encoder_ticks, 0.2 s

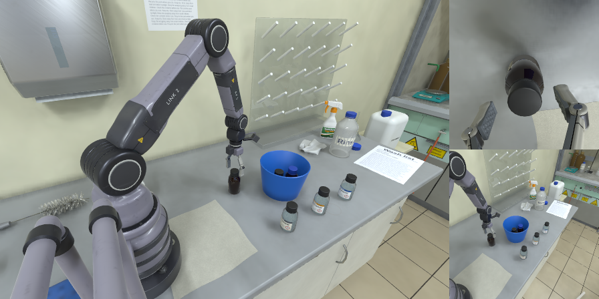R joints -21 47 113 0 21 10, 383 144 111, -1 0 -100, 19 -98 0, 62. Camera 24 -421 591, 42 75 -51, 87 -49 0
1813,2585,3328,2045,2283,2160,62

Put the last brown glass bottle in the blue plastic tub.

1814,2591,3329,2045,2275,2159,62
